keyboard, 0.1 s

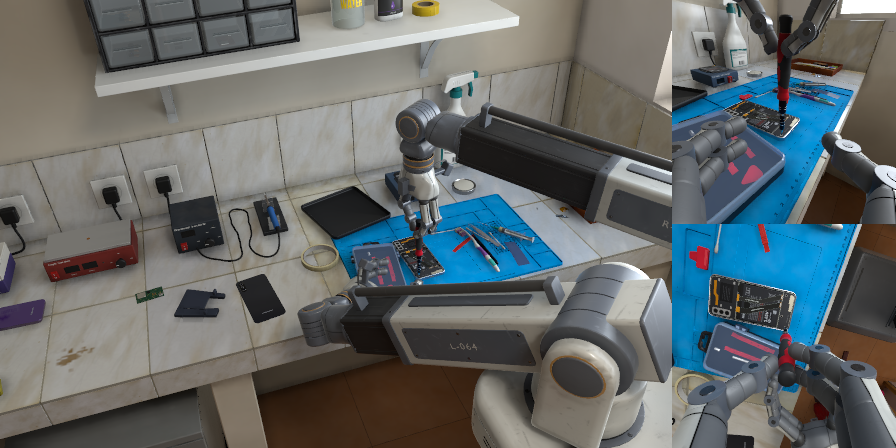R 120 752 1009, 1 100 0, 56 0 -83, 6, tips 0 -13 145, 12 12 146, -12 10 146. L 76 831 950, 65 22 73, 75 0 -66, 69, tips 0 44 145, 12 -42 147, -12 -43 147. Camera 896, -4 59 81, 100 7 0

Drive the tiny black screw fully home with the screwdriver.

R> x6
